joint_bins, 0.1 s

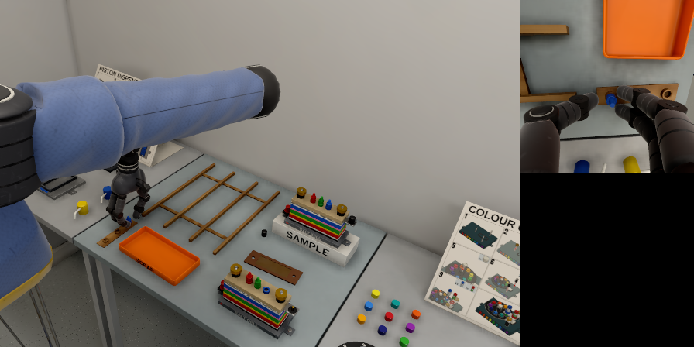R joints 81 8 -114 101 -66 -9 7, 571 115 32, -8 1 -100, -99 7 8, 25, tips 0 -24 176, 15 23 178, -15 23 178. Torso joints 903. Base. Camera -131 -750 948, 72 41 -56, 54 -84 7

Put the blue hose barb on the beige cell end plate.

128 128 128 128 128 128 128 27 128 128 128 128 128 128 128 128 128 128 128 128 128
